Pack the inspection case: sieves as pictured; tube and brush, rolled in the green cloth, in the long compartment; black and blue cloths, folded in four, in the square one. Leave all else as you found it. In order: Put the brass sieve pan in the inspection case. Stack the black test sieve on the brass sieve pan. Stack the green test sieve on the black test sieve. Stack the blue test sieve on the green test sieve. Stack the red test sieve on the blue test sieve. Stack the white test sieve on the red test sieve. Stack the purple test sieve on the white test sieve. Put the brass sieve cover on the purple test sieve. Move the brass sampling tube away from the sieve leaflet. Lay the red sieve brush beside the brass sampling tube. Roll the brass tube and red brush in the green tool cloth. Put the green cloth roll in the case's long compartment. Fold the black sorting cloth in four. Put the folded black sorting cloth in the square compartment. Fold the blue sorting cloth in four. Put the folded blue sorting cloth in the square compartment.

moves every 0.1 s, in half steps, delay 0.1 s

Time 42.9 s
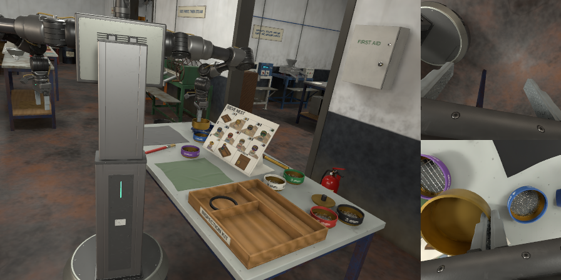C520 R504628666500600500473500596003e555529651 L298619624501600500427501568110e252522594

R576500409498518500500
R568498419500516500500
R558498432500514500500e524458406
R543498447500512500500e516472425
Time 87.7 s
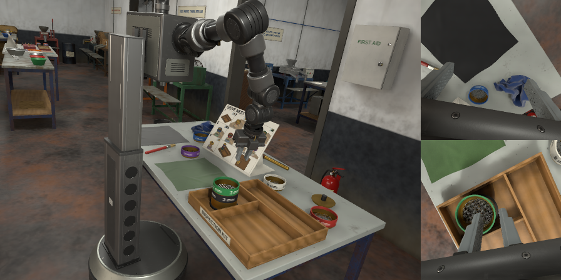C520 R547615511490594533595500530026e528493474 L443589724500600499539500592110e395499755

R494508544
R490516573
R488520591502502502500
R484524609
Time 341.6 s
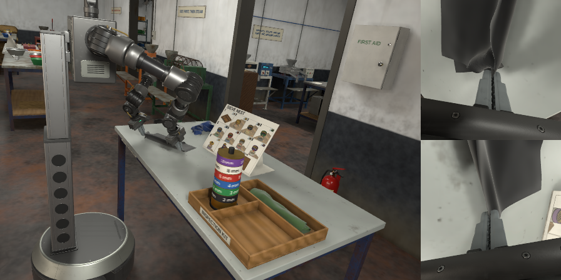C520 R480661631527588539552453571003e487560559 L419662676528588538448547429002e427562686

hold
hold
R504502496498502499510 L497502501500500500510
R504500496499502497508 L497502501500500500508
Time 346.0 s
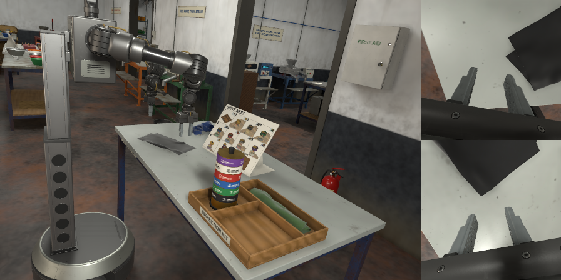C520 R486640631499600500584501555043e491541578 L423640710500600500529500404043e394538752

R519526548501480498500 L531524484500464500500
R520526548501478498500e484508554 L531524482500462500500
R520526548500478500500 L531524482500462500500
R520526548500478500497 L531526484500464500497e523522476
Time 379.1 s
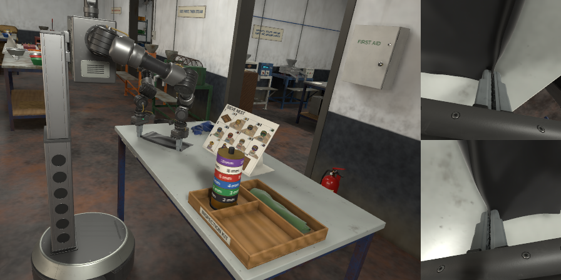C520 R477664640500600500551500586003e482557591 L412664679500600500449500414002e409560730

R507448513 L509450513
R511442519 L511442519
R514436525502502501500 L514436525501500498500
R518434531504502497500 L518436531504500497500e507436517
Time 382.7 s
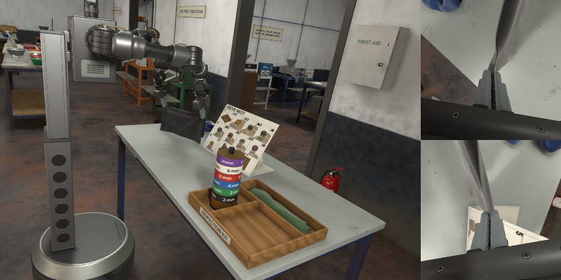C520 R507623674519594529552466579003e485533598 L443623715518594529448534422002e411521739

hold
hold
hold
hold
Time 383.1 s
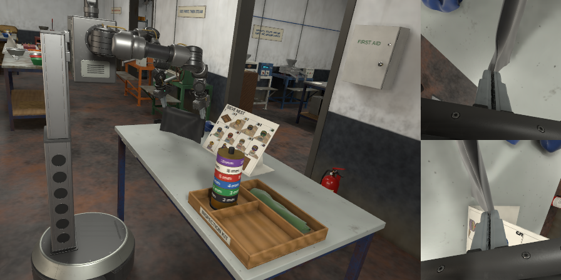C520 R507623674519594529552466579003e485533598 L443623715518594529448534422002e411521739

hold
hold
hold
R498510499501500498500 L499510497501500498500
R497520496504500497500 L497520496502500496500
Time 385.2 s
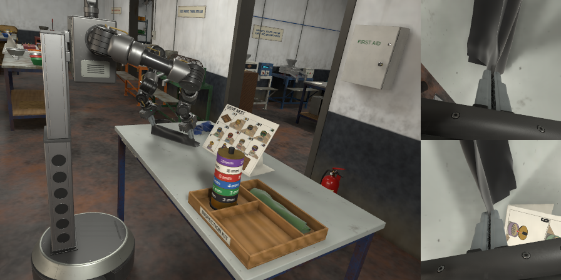C520 R493649652525589538549454574003e489552575 L429649694525589538451546426002e426547710

R474532462 L476532463501500498500
R476532463501500498500 L474532462
R475532460 L474532462
R475530460 L475530460
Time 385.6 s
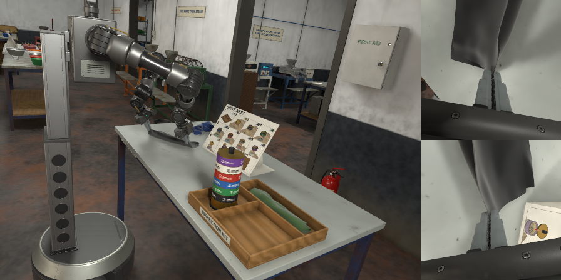C520 R488656645526589539549453574003e488557569 L425656687526588539452547426002e426556701

R476528463 L478528464
R480524469 L480524469
R484516478 L484518478
R489512486e499504493 L489510486
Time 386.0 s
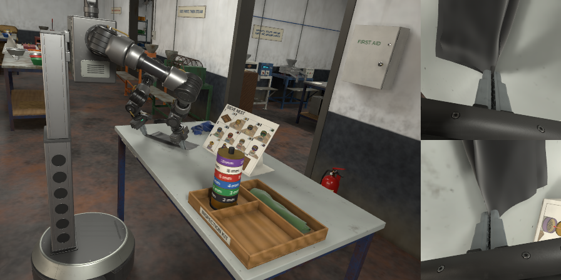C520 R483662637526588539549453574003e486561562 L420662679526588539452547426002e425564692

R495506493 L493506492
L497502496
hold
hold
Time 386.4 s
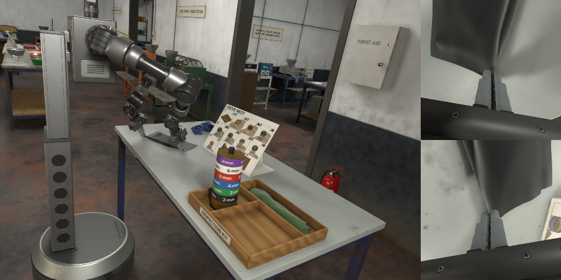C520 R482663636526588539549453574003e486561562 L419663678526588539452547426002e425565691

hold
R500500500500500500510 L500500500500500500507
R500500500500500500507
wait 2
R500500500500500500511 L498500499500500500511
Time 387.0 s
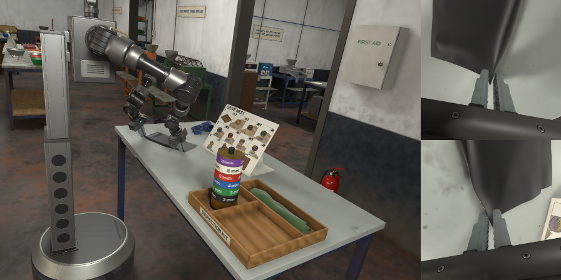C520 R482663636526588539549453574009e486561562 L419663678526588539452547426009e425565691

R498500499
R497500496500500500521 L497500496500500500509
R496498494 L496500494
R496496494 L495496493
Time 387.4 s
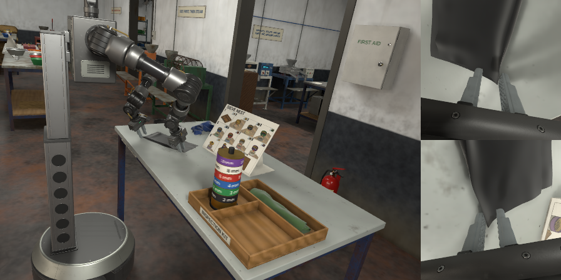C520 R482663636526588539549453574026e486562562 L419663677526588539452547426029e425565691

R493484492 L494484490e512484477
R490472488 L492470489e520468465
R490456484499504502500 L492456494497496501500e523454473
R489454481497508505503 L494452504495490502504e518452500
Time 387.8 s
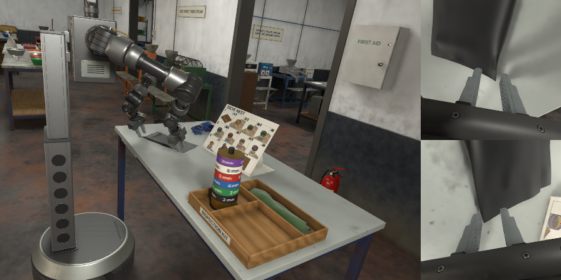C520 R481660634526588539548453574030e487560560 L417660676526588539452547426029e427562687

R489460486494516508500 L501460525490480502500
R490472488492522512505 L507472544486474502503
R495478493490526515500 L512480556483470503500
R495480493489526517503 L512480556483470503500
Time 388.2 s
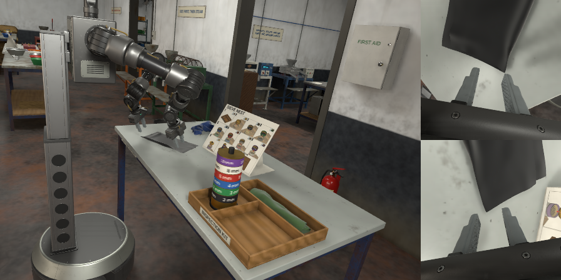C520 R479652630525591533560459569035e489554560 L417652680520591535462540417036e429551699

R493480492488528514500 L512480551482470504500
R493480487488528514500 L510480550483470503504
R492480489488526514500 L512480551483470503500
R494480490488526514505 L512480551481472502503e445468604
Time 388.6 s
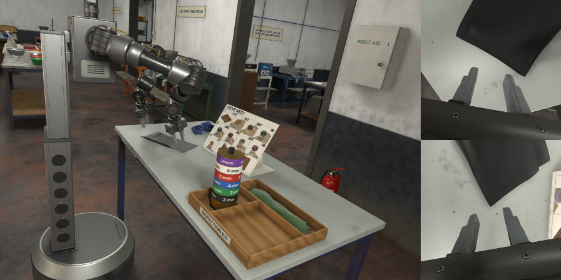C520 R477648629521595524573469560038e490552564 L420648689512595529477531408040e424545715

R493480492488526514500 L514478552481472502500e437474602
R491480491490528515500 L514478552481470502500e431480595
R491480491490528515500 L513480549483470503500e435480584
R492478489490528515504 L512478551483470503504
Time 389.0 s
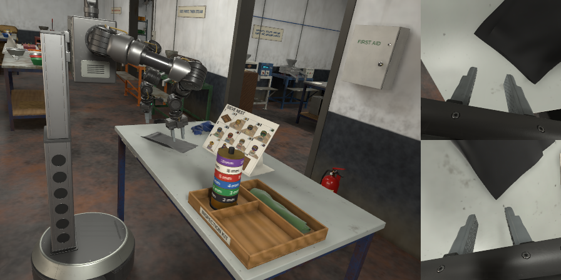C520 R476645627514598514586481548043e491548569 L422644699506598519496519402043e413540735

R492478489490526515500 L513478549483472503500
R492478489489526512500 L513478549483472503500
R493482492489522512500e502482514 L511482544483474503500
R494484495492520512503e501486512 L510484539486476502503
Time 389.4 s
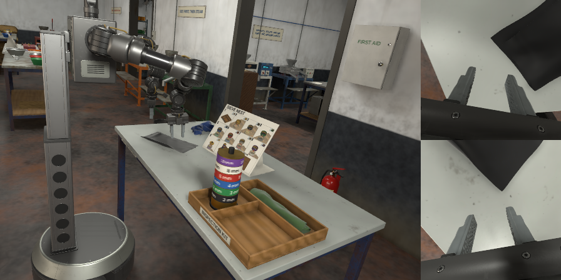C520 R474640625506600504595493530047e491544572 L425640710501600507517507402047e399534750

R496488496495516509500e502488505 L507488530490482502500
R496490496496512507500e501494503 L505490521493488501500
L504494509
hold
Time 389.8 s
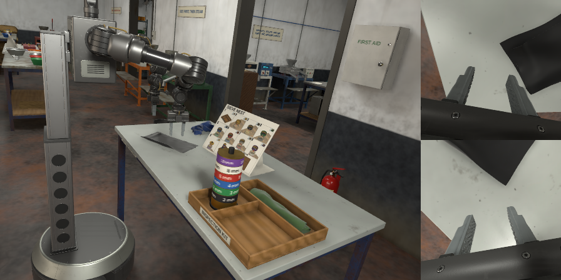C520 R473637624500600500598500520050e491543572 L426637716500600500528500404050e394532753

L500500500500498500500
hold
hold
hold
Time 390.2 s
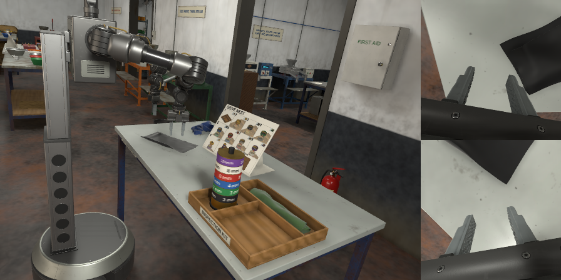C520 R473637624500600500598500520050e491543572 L427637716500600500529500404050e394533753

R506506510500494500496 L503506495500496500496
R513512522500488500488 L505514489500490500487
R524520541500478500500 L510522480500480500500
R531526554500470500492 L514528478500474500482
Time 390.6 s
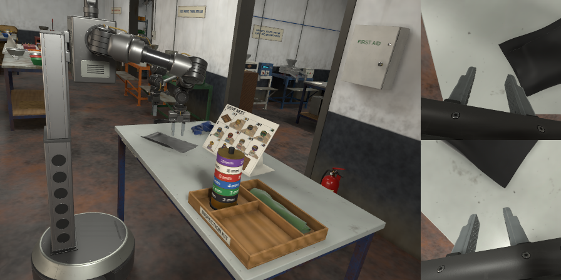C520 R475639627500600500597500525038e491543574 L427639715500600500533500406039e394534753

R535530563500466500500 L516532472500470500500
R535530563501466498491 L514536471500470500490
R538530566501464498500 L516534468500468500500
R538530566501464498492 L515534470500468500491
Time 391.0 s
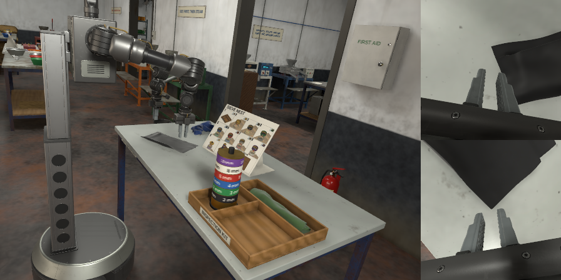C520 R483646640500600500587500549021e487546588 L431646709500600500554500416018e399541748

R539530569501464498500 L515534470500468500500
R538532566501464498494 L514538471500468500500
R535536563500464500500 L512542477500468500500
R532540557500464500500 L509544482500468500500
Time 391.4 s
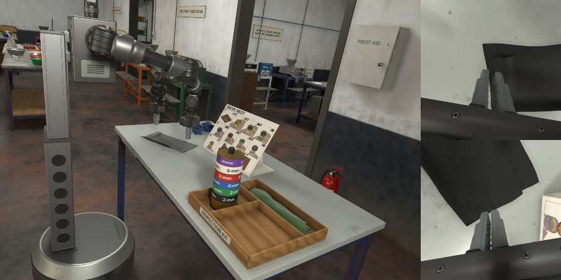C520 R490652653499600500573501569004e479549603 L434654703500600500571500429008e403549742

R525546544501468498500 L505544491501472498500
R517550529501472498500 L502542496501476498503
R509546513501480498500 L500534500500482500503
R505536507501484498500 L501526498500486500503
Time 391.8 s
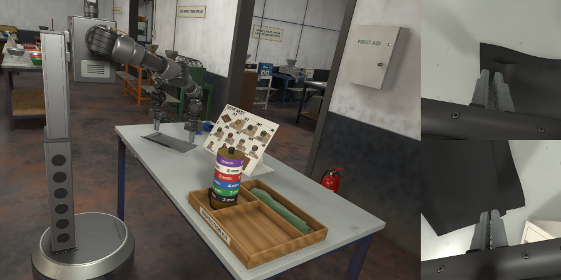C520 R494661660499600500558500581004e468557615 L434662702500600500582500442009e403556740

R503526504 L501520498500492500503
R501520503 L500518500501496498495
R500514500 L500514500500500500500
R500510500 L498510499e504500496
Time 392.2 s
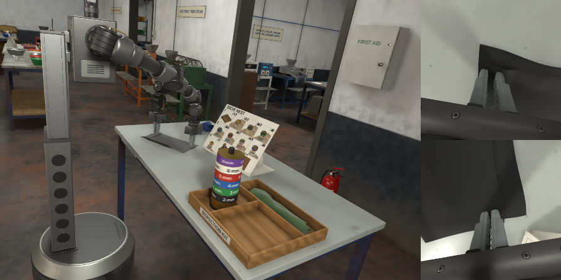C520 R494665660500600500555500583004e464561618 L434665702500600500584500445006e402558739

R500508500 L501506498
L500504500
R501504498500500500497
hold
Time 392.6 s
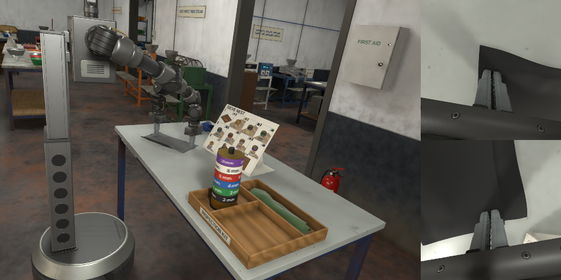C520 R494666660500600500555500584004e463562618 L434666702500600500584500445003e403558738

hold
R498502499500500500506
hold
hold
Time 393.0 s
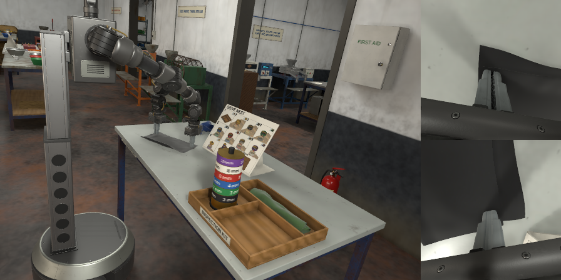C520 R494666660500600500555499584000e463562618 L434666702500600500584500445003e403558738

hold
hold
hold
R502502501
R503502504 L501502503
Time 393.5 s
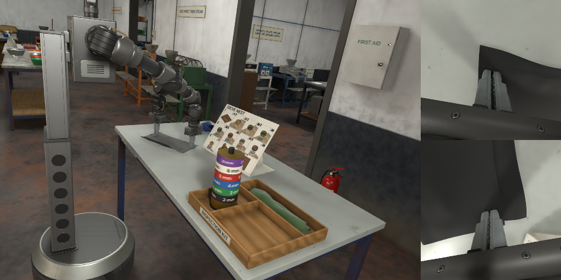C520 R494666660500600500555500584002e463562618 L434666702500600500584500445003e403558738

R502502505 L500502504
R502504505e482510513 L501502507
R503504508e478510516 L503504508
R504502509e476512517 L503504508
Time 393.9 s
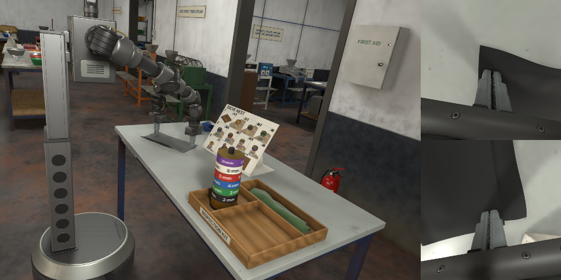C520 R495666661500600500555500584002e459564621 L435666703500600500583500445003e403558739

R504502509e478512513 L503502508
R504502509e484510510 L503502508
R504502506e493504505 L501504507
R502502505e499500502 L500502504
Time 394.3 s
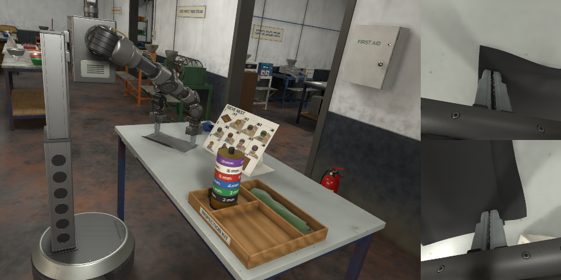C520 R496666663500600500555500584002e456565623 L435666704500600500584500445003e403558739

Re503498499
hold
hold
hold
R496504494
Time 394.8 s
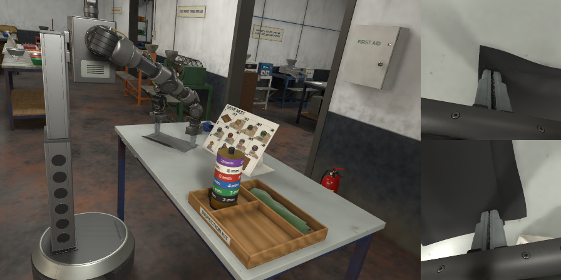C520 R496666663500600500555500584002e457565623 L435666704500600500583500445003e402558739

R492504489 L498504499
R488506480
R485504477499500502500e540490466 L497502496
R480504472e540494460 L496502494
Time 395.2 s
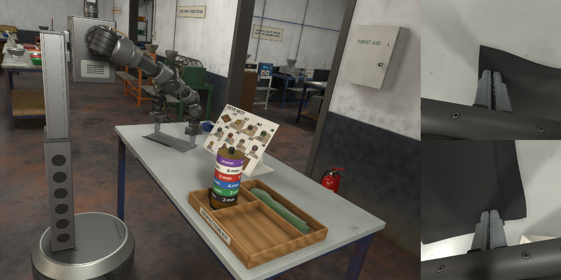C520 R494666661501600500555499584002e463562618 L435666704500600500584500445003e402558739

R481502475e537498458 L495502493
R481502475
R486502479 L496504496
R488502483
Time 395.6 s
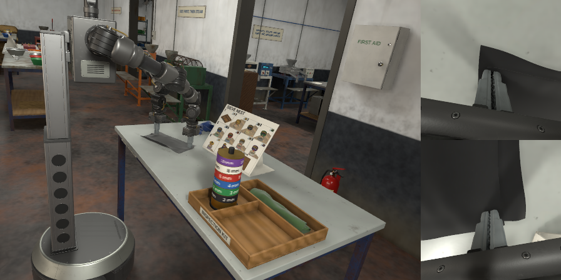C520 R491666657500600500555500584002e470561611 L434666703500600500584500445003e402558739

R493500487500500500506 L497502496
R496484491 L497498496
R497468496500498500510 L499494497500500500505
R501450498500490500500 L500490500
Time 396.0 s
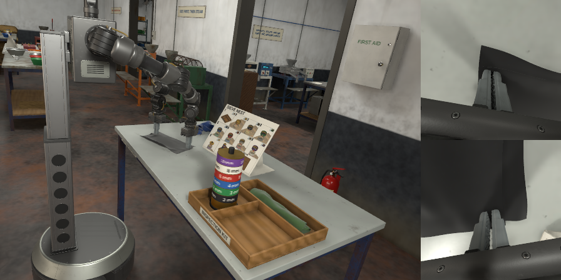C520 R489664655500600500555499584012e474558607 L434666703500600500584500445003e402558739

R500444500499480502506 L500484500
R500442500499472502500 L499480502
R499446502500466500503 L499478502500500500503
R499458502500464500500 L501478503
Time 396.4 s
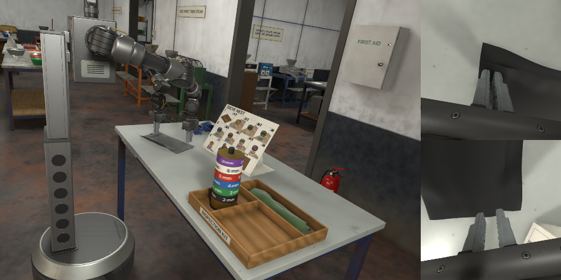C520 R490655655500600500545500589018e477552605 L434663703500600500583500445006e402556740

R500470504500464500500 L504480502500500500504
R499482511499464502500 L505480503500502500500
R500488513500464500503 L504482504500504500500
R500492513500464500500 L505482507500504500500
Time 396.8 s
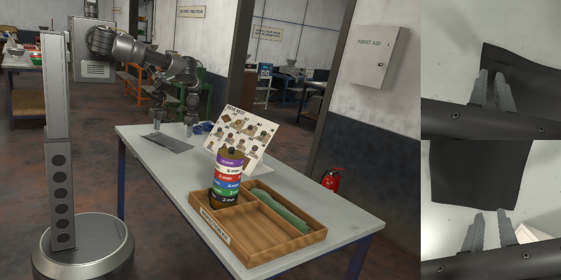C520 R490648656500600500522500598021e479546605 L434659703500600500583500445012e402554741

R500494513500464500500 L505482507500504500505
R500494513500464500500 L508480506500504500500
R500494513500464500503 L508480506500504500503
R501494512500464500500 L507480508500504500500
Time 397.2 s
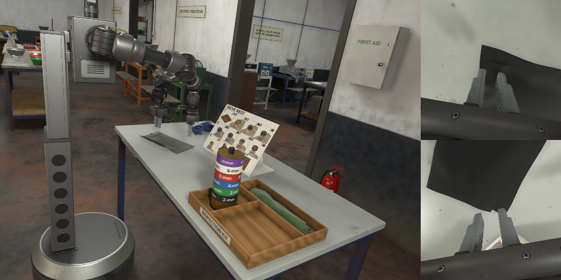C520 R490647659500600500498500600024e478544608 L436656705500600500582500442017e402551742

R500494513500464500500 L507482508500504500503
R500494513500464500500 L505482507500504500500
R499492515500464500503 L505482507500504500503
R500492513500464500500 L507480508
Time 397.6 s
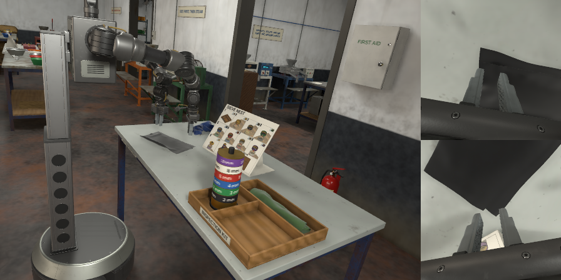C520 R490646661500600500470500596030e476542612 L437652706500600500580500440026e403547743

R500492513501464498500 L507480508500504500503
R500494513500464500500 L508482506
R500494513500464500504e491506509 L506482505500504500500
R501494512500464500500e493510505 L508482506500504500500
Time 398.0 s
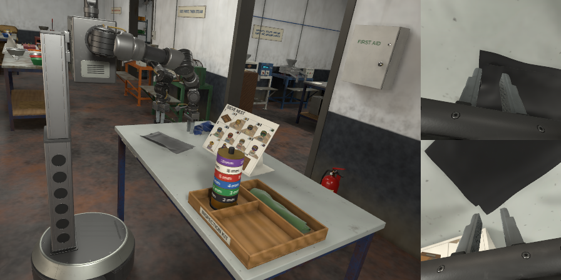C520 R490645664500600500448500585034e474540615 L439648708500600500579500438029e403545744

R499494511500466500500e493508505 L507482508500504500505
R499496511500468500500 L506484505500504500500
R501496512500472500500 L504486504
R500496509500478500500 L503488504500502500500
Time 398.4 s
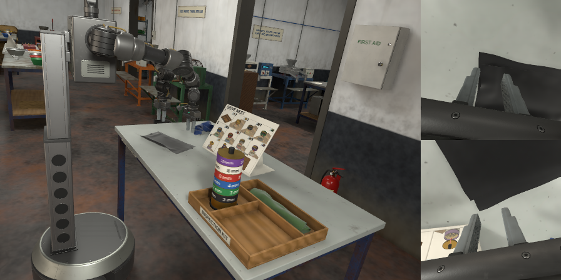C520 R490644666500600500430500571034e472541617 L440645709501600500577499436034e403542745

R501496507500486500500 L503492504
R501498503500492500500 L501494503
hold
hold
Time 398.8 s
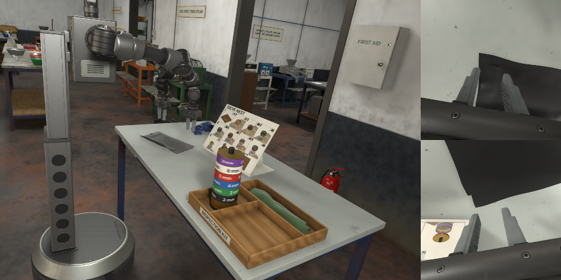C520 R490643668500600500424500565034e471541618 L440643710501600500577500436034e403541745

hold
R498500499 L500502500
R498510499e503516495 L500510500e506506496
R500526500e503532495 L501526498e506522496
R501544498e502548496 L501544498e504542497
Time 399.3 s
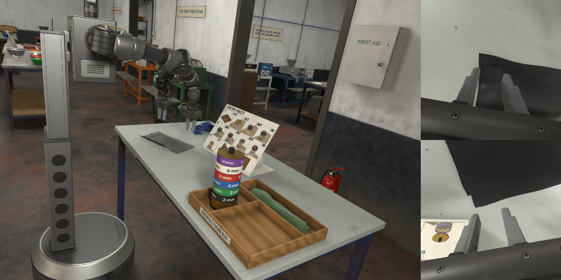C520 R489644668500600500424500564034e472544618 L440644710500600500577500436034e403543745

R503552499e500552500 L500554500e501554498
R500556500e498554499 L502556501e501554498
R500552500e500550500 L500550500e500552500
R500536500e503536499 L500536500e500538500
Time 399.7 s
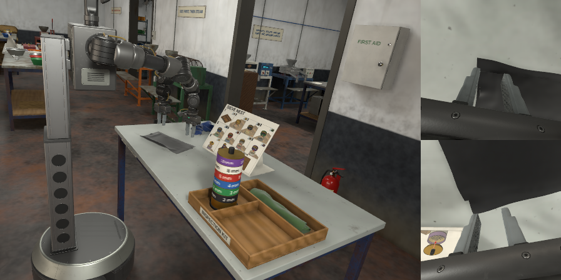C520 R490653667500600500424500564034e472551618 L440654710500600500577500436034e403550745

Re503518499 Le500520500
R500502500
hold
hold
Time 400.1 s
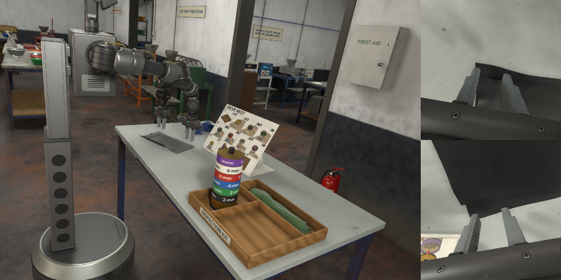C520 R490658667500600500424500565034e472556618 L441658710500600500577500436034e403555745

hold
hold
R504506500500498500500 L501506498
R507512499501496498500 L499512497500502500500
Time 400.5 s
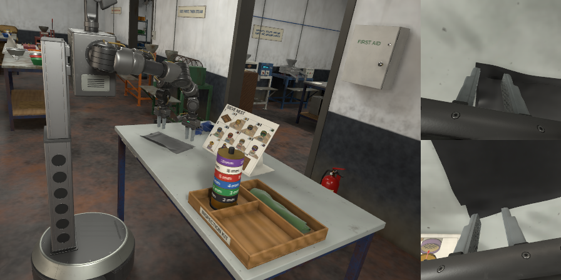C520 R490658668500600500424500564034e472556618 L440658710500600500577500436034e403555745

R512522499501494498500 L499522497
R516526499500492500500e483532507 L499528497
R516528499500492500500e481536511 L499528497501500503500
R514524498500492500500 L501524498
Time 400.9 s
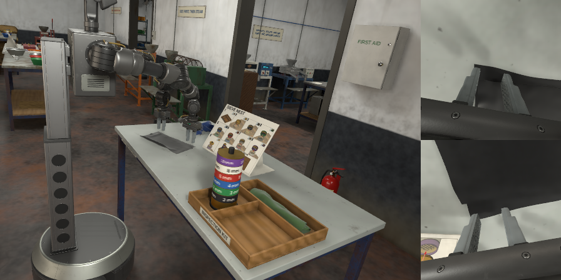C520 R492662667500600500421500561034e469562619 L440662709500600500576500435034e404559743

R510520498 L501518498
R504516500 L498516499
R500514500 L500512500
R500510500 L500510500
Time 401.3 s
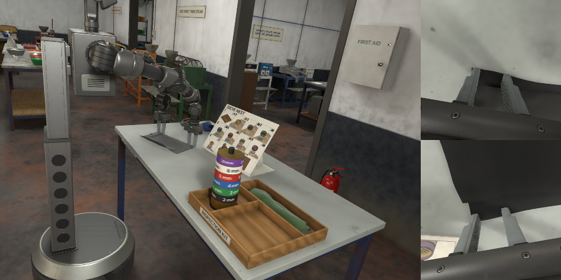C520 R494666667500600500419500559034e466565621 L440666709499600500576501435034e404561742

hold
hold
hold
R499506502500500500497 L501506498500500500497
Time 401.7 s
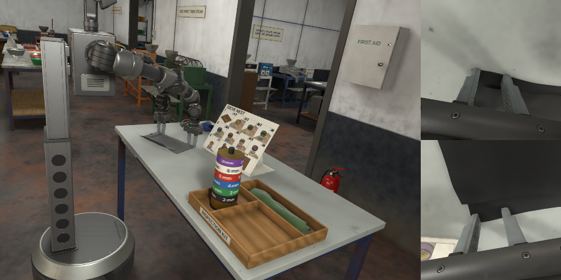C520 R494666667500600500419500559034e466565621 L441666709500600500576500435034e404561742

R499506502500500500495 L501506498500500500495
R496506503 L504506497
R497506501500500500497 L504506497500500500496
R496506503
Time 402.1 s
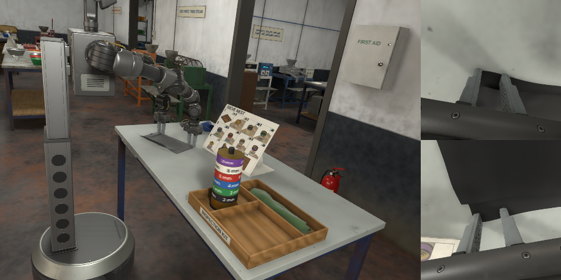C520 R493666668500600500419500559026e466565621 L441666709500600500576500435026e405561742

R496506503500500500496 L501504498500500500496
R496506504 L502506496
R496506503500500500496 L504506497499500502496
R496506504 L504504496
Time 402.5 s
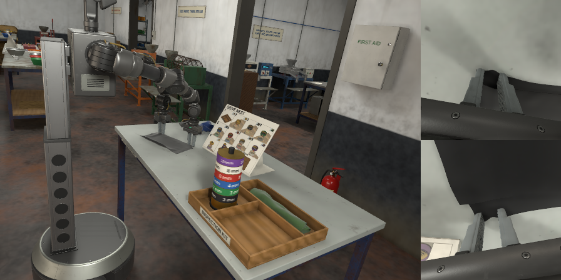C520 R493666668501600500419500559019e466565621 L442666708500600500576500435019e405561742

R496506503500500500495 L504506497500500500495
R494506504 L504506496
R494506504500500500496 L504504497500500500496
R494506504 L504506497
